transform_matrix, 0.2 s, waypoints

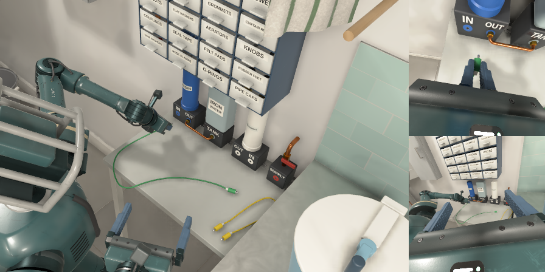R 313 -132 454, 32 94 -7, 95 -32 4, 110. L 350 510 57, 48 44 -76, 67 -74 -1, 13. Base. Camera 316 -580 1149, 11 68 -72, 99 -9 7
right matrix: -0.013 0.947 0.321 0.313 0.078 -0.319 0.944 -0.132 0.997 0.037 -0.070 0.454; gripper: 0.110
left matrix: 0.567 0.667 0.483 0.350 0.503 -0.745 0.438 0.510 0.652 -0.005 -0.758 0.057; gripper: 0.013
base: 0.000 0.000 0.000

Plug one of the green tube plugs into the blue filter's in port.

right matrix: -0.013 0.947 0.321 0.313 0.078 -0.319 0.944 -0.132 0.997 0.038 -0.070 0.454
left matrix: 0.547 0.703 0.454 0.344 0.530 -0.711 0.462 0.542 0.648 -0.012 -0.762 0.048; gripper: 0.000
